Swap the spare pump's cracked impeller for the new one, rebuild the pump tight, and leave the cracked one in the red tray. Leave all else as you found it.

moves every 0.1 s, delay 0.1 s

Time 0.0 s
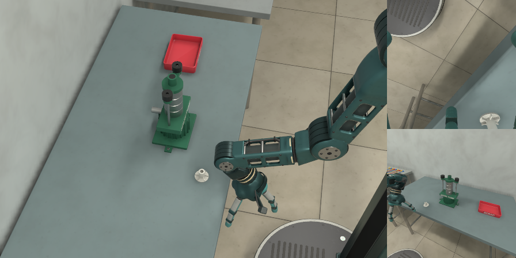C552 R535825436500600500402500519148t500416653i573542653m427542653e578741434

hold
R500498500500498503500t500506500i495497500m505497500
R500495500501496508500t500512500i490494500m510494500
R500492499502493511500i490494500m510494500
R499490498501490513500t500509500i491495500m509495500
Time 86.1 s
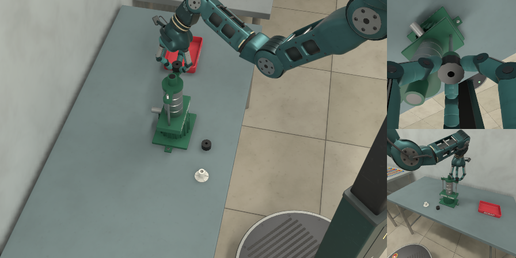C552 R482771527501600501591499541026t500478651i518510651m481511651e548723491

R500499501500444500500i479488488
R500499501500445500500t500515493i481489489m519489490
R499499500499450500500t500507497i491495496m509495496
R500499500499458500500t500499500i500500501m500500501
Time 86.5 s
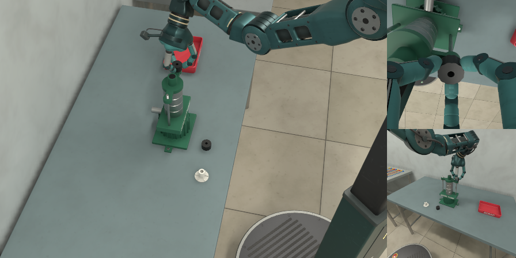C552 R482771527500600500534500594026t500478651i518510651m481511651e538709500

R500499500500483500500i501500500m499500500
R500499500500514499500t500498500i501501500m499501500
R500500500500538499500t500498500i502501499m499501499
R501500500500550500500t500496500i503502500m497502500
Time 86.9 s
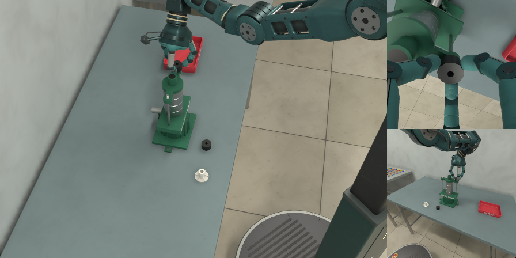C552 R482771528500600500544500590031t500475651i520511652m479512651e539711500

R501500499500555500500i503502500m497502500
R501500499500556500500t500499500m498501500
R500501499500555500500t500499500i504502500m498501500
R499501499500555500500t500499501i501500501m499501501
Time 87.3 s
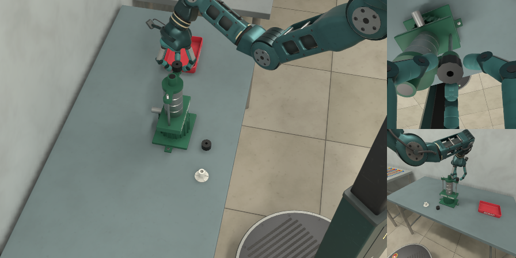C552 R483771528501600500596499529037t500473651i523513652m476514651e548724490

R499500499500550501500t500504501i496498501m504498501
R500500499500542501500t500510501i492495501m508495501
R501500500500517500500t500504499i495497498m505497498
R500500500500485500500t500510496i487492494m513492494
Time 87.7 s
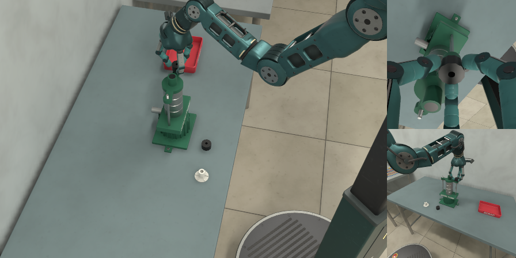C552 R482771527500600500597500474029t500478653i520511653m480512653e551729484

R500500500500461499500t500515492i479488487m520488488
R500500500500450500500t500518491i477487486m522487487
R500499500500445500500i478487487
R500499500500444500500
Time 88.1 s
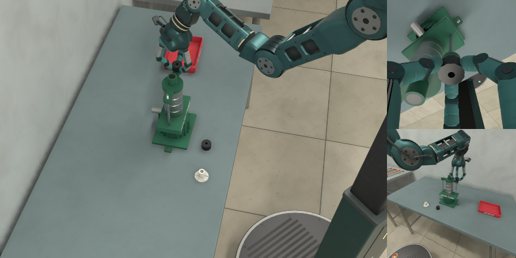C552 R482772527500600500595500531025t500479651i518510651m481511651e549725489

R500499501500445500500
R500499501500445501500t500515493i481489489m519489489
R500499501499450500500t500507497i491495496m509495496
R500498501499458500500t500499500i500500501m500500501
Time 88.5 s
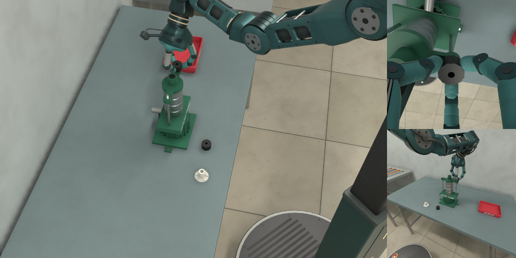C552 R482771527500600500534500594026t500479651i518510651m481511651e538709500

R500499500500483500500i501501500m499500500
R500499500501515500500t500499500i501501500m499501500
R500500501500538500500t500499499i502501499m499501499
R501500500500550500500t500497499i503502499m497502499
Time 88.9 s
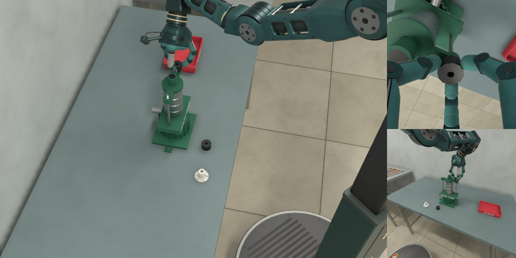C552 R482771528500600500544500590030t500476652i520511652m479512652e539711500

R501500500500555500500t500494500i506503500m495503500
R500500500500556500500t500493501
R500500499500556500500t500496501i504503501m497502501
R500501498500555500500t500499501i501501501
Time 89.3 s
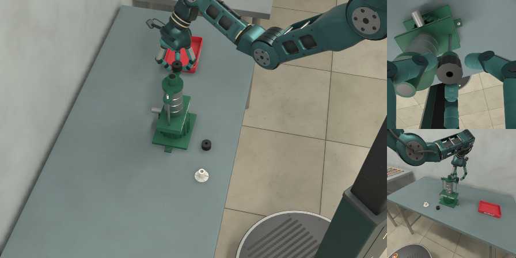C552 R482771528501600500592499538041t500470652i524514652m475514652e547722493

R500501498500550501500t500506501i495497501m505497501
R500500499501542501500t500511500i491495500m509495500
R500500500500516500500t500509500i493496500m507496500
R500500500500484500500t500506498i492495497m508495497
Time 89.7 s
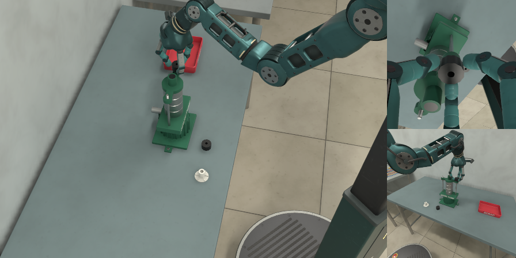C552 R482771527500600500597500475029t500478653i520511653m480512653e551729484

R500500500500462499500t500511495i484491492m515491492
R500501500500450499500t500518491i477487486m523487486
R500500501500445500500t500518491i477487486
R500499501499444501500
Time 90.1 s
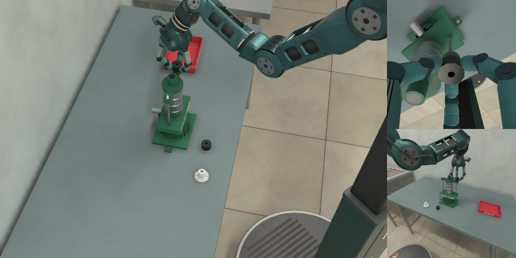C552 R482771527501600501591499541025t500479652i518510652m481511651e547723491

R500499501499445500500
R500499501500445500500t500515493i480489489m520489489
R500499501500450500500t500507497i491495496m509495496
R500499500500457500500t500499500i500500501m500500501
